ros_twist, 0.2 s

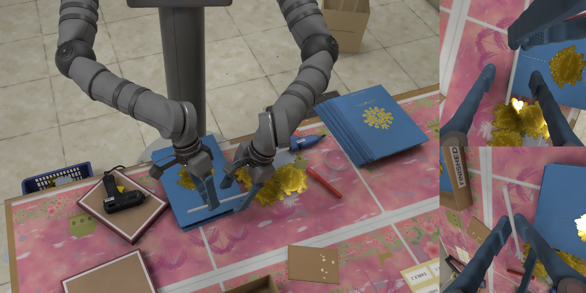R 678 72 123, 32 29 -90, -75 -51 -43, 5. L 652 131 115, 6 -33 -94, -90 -43 9, 58. Camera 1278 51 1109, -62 4 -78, 5 100 1

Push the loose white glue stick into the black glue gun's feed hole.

right_twist: {linear: {x: 0.057, y: -0.140, z: 0.028}, angular: {x: 0.00, y: 0.02, z: -0.02}}
right_gripper: {position: 0.000}
left_twist: {linear: {x: -0.028, y: -0.077, z: 0.051}, angular: {x: -0.02, y: -0.07, z: -0.07}}
left_gripper: {position: 0.066}
